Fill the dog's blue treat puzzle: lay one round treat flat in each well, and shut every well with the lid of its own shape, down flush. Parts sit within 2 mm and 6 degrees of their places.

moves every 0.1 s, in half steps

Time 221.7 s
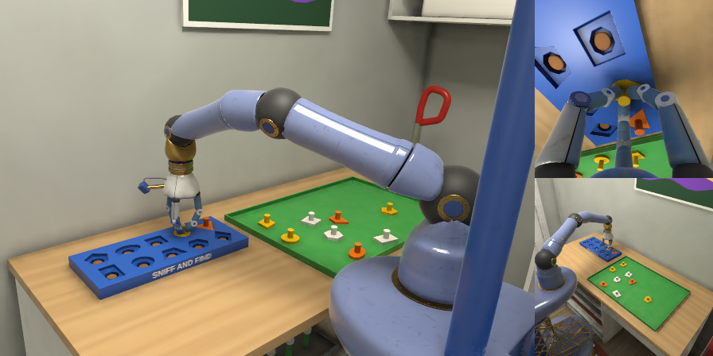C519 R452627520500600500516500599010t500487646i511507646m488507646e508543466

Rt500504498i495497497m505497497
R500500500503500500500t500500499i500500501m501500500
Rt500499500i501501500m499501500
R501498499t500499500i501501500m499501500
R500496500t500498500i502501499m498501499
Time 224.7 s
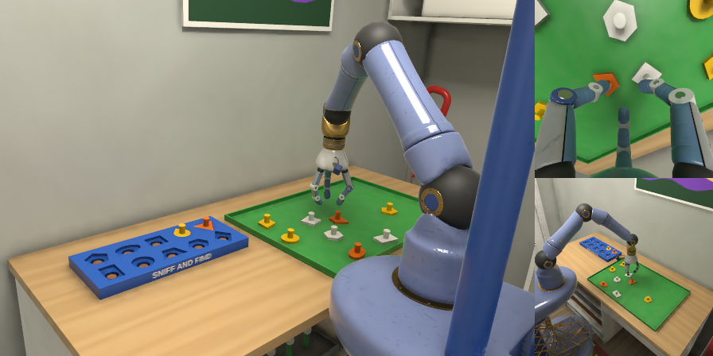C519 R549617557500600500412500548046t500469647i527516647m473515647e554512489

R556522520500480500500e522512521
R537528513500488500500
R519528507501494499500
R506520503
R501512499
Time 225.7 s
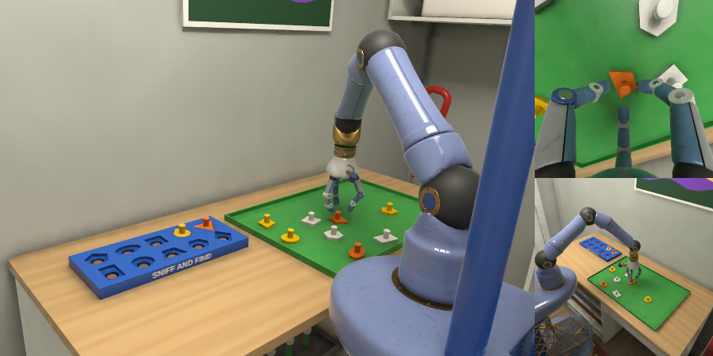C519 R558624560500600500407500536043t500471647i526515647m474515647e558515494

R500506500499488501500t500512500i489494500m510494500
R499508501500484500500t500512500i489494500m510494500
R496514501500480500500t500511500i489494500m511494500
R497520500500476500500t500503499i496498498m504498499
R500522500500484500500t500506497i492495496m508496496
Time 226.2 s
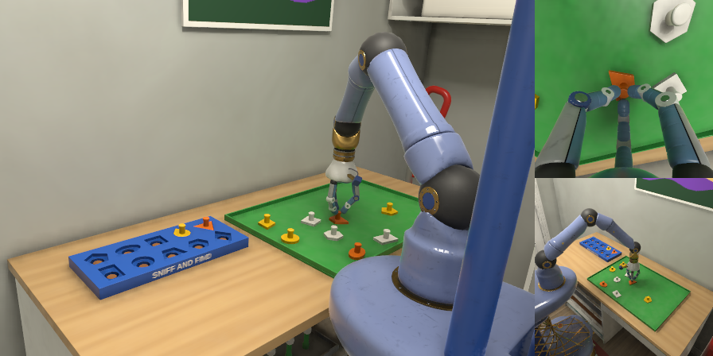C519 R557626560500600500402500522014t500486647i512508647m486508647e559516495

R499522499500492500500t500503500i497498500m504498500
R499520499t500503500i497498500m503499500
R500520500t500506498i493496497m506497497
Rt500508496i491495495m510495495
R499508501i490494494m511494494
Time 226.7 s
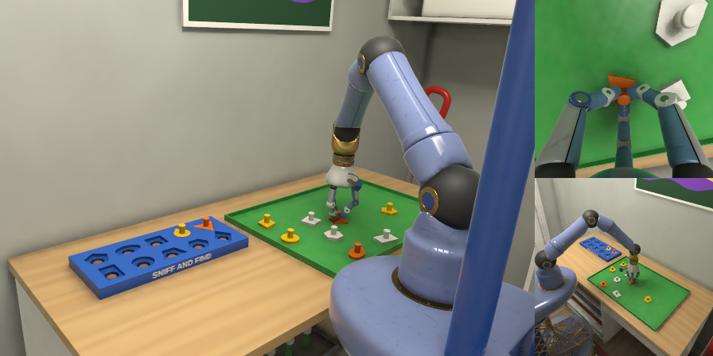C519 R557630560500600500402500518011t500487646i511507646m488507646e559518497

Rt500505497i493496496m507495496
hold
Ri493497497
hold
R500500500
R500492500
R499480499
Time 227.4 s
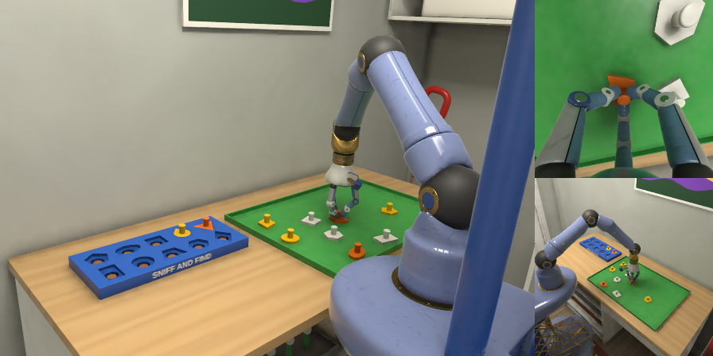C519 R557628560500600500402500518011t500487646i511506646m488507646e559518497

R494462494501502499500
R484448490501506499500
R463444478500514500500
R443452464499522501500
R424468452500528500500t500507498i492496496m508495496
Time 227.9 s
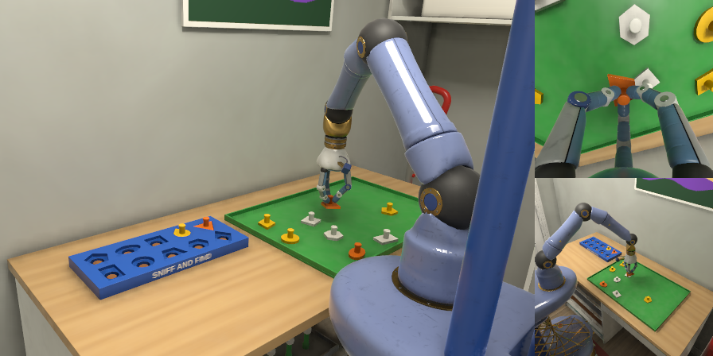C519 R548616555500600501405500530011t500487646i511506646m488507646e556510488

R413484446500530500500t500508497i490496495m509494495
R407496444500532500500i490495495m510494495
R408500442499532501500
R408502442499532501500
R408502442499532501500m510494494e451500458
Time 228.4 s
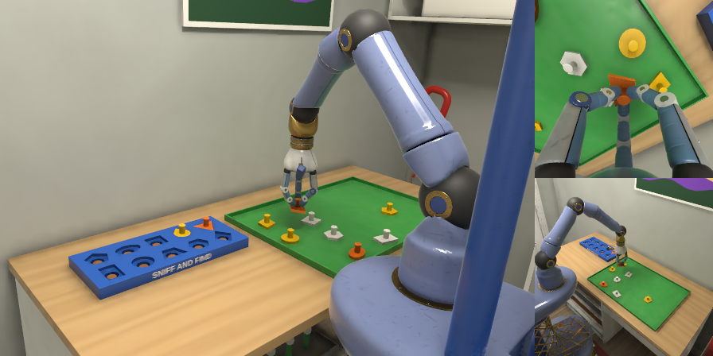C519 R526614541500600501416499554011t500487646i511507646m488507646e545506477

R408504442500532500500e451502458
R408504442500532500500e457504461
R407502444499532501500e460506461
R410502444499532501500
R408502442500532500500
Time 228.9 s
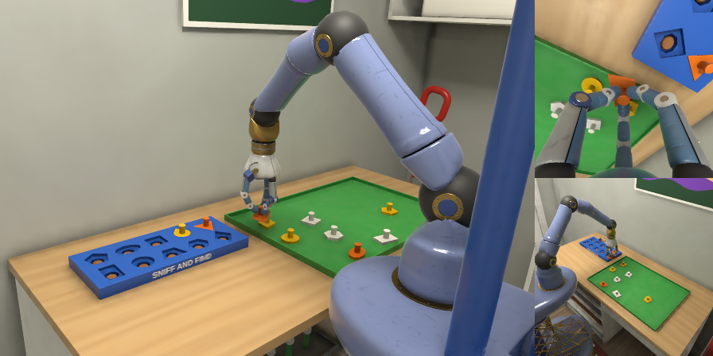C519 R501614526500600500436500577010t500487646i511507646m488507646e533508466

R408502442501532501500
R407502444500532503500
R407502444499532501500
R408504442500532500500
R408504442501532501500
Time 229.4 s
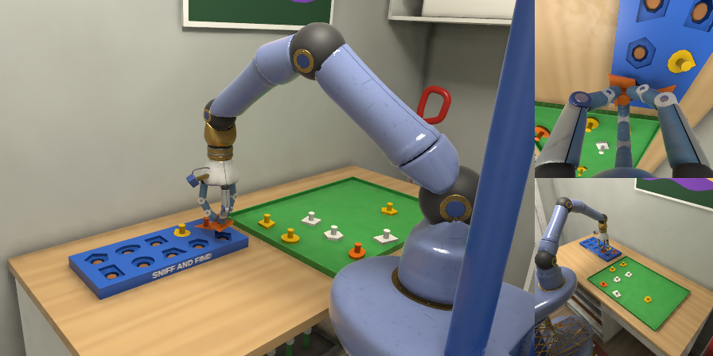C519 R474614509501600500464500593010t500487646i511506646m488507646e522513456

R410504444500532503500
R411508445500530503500
R418514449500528503500
R431522456500524503500
R453530468500518500500
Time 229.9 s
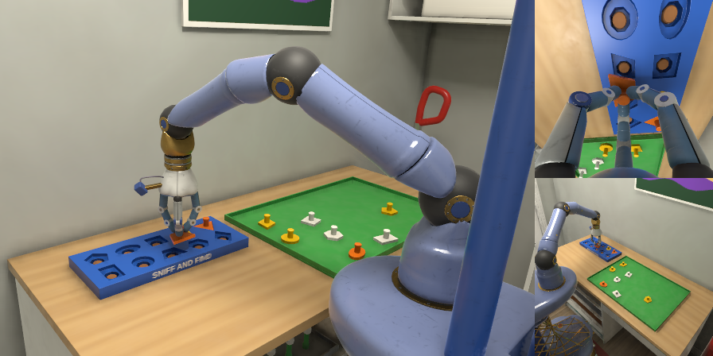C519 R453617496500600500489500599010t500487646i511506646m488507646e512523449

R471536481500512500500
R487532493t500506497i492496496m508495496
R497522500t500505497i494497497m506496497
R501512501
hold
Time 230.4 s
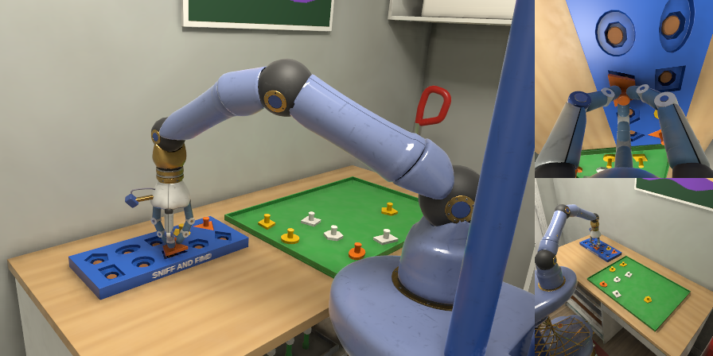C519 R450623494501600500492500600011t500487646i511507646m487507646e508528448

hold
hold
R499504499
R497508497500498503500
R499510499
R500508500
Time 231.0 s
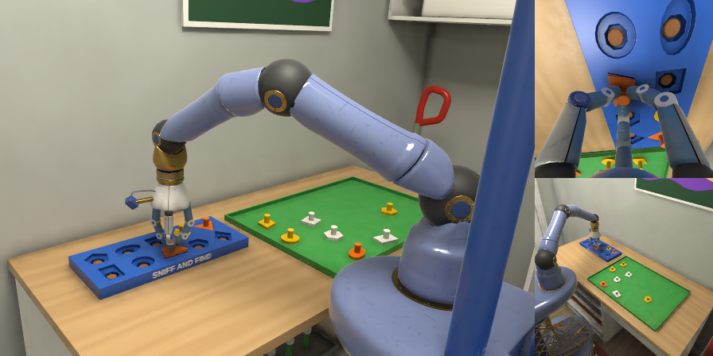C519 R450624494499600500492500600011t500487646i511507646m487507646e508528448

R500510500
R500512500
R500512500
R500510500
R500508500
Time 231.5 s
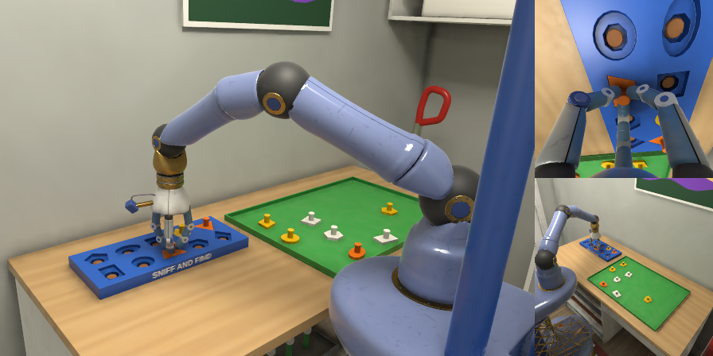C519 R450627494499600500492500600011t500487646i511507646m487507646e508529449

hold
hold
R500504500500500497500t500503499i497499498m504498498
R500502500t500500501i499500500m501500500
R500502500499500499500t500499500i501500500m499500500
R500500500t500498500i501501500m499501500
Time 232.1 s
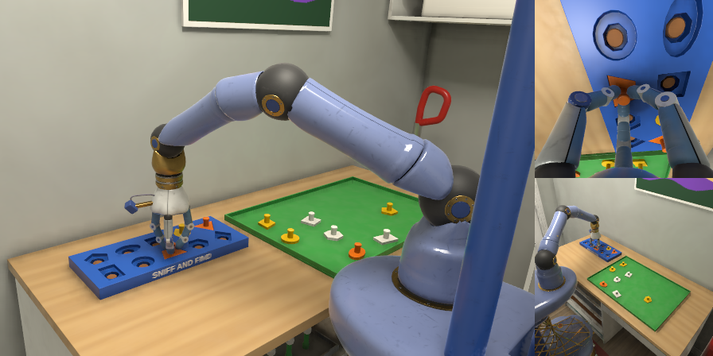C519 R450627494500600500492500600013t500486647i512507646m487507646e508530449

R500496500t500498499i502501500m498501500
R500490500t500497500i502501500m498501500
R500484500t500492500i508505500m493504500
R501478501t500486500i513507500m488507500e503490491
R511472505500496500500t500488500
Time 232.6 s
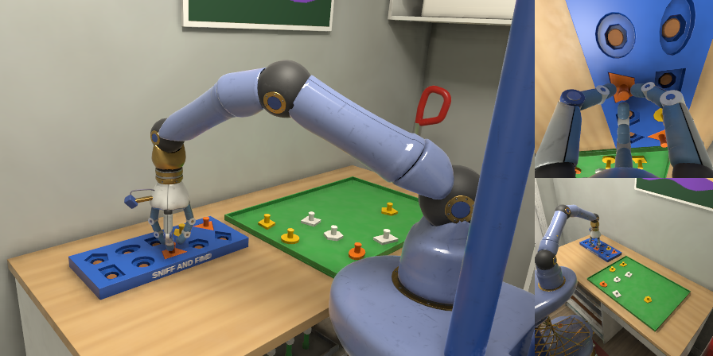C519 R450623494500600500492500600030t500477646i519511646m480511646e508529448

R523470511500490500500
R546476522500482500500
R566484530500476500500i502501500
R583492538500470497500
R590496542500466497500
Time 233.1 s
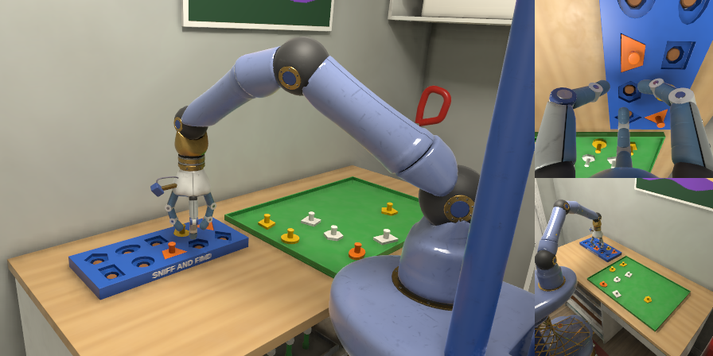C519 R461617499500600500477500597045t500470646i526515646m473515646e516518451

R593500542499466499500
R594500543499466499500
R594500543500466497500
R593500542501466499500
R594502543500464500500
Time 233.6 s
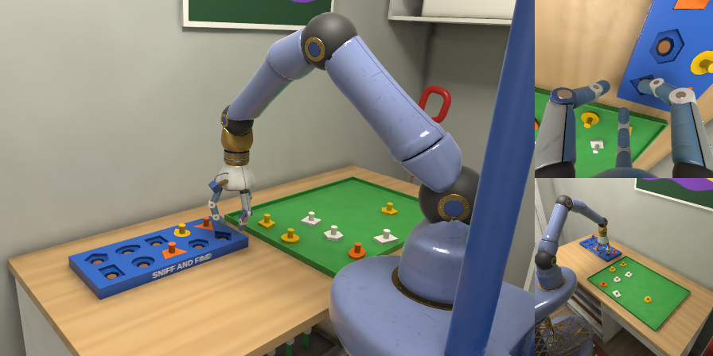C519 R488617512500600500445500583046t500470646i527515646m473515646e528508458

R594502543499464499500
R594502543500466497500e539482526
R593504542500466497500e537486525
R586510538499468499500e534490528
R574516533499474499500e532496528
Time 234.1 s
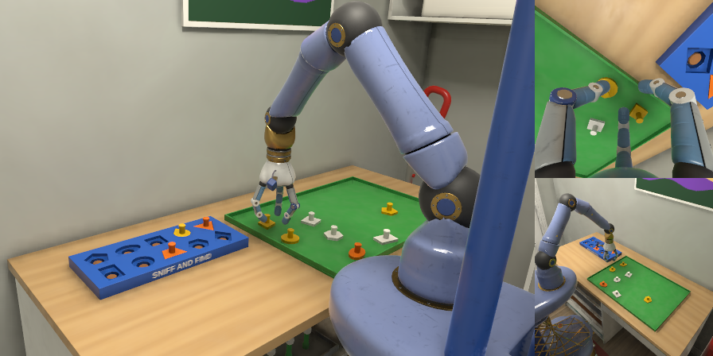C519 R511617522500600500423500564046t500470646i527515646m473515646e539504467

R553522523501480499500e519502524
R536528515501486499500
R517526508
R506520503
R500512500
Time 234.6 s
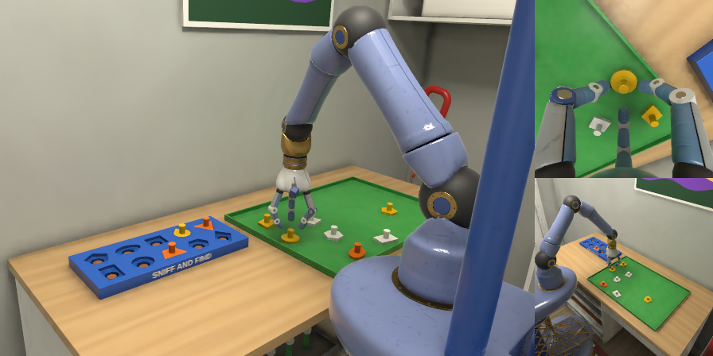C519 R521623526500600500415500553046t500470646i527515646m473515646e541505472

hold
hold
hold
R500502500499496501500t500505500i496498500m505498500
R500504500499492501500t500510500i491495500m509495500
R500506500500490500500t500511500i490494500m510494500
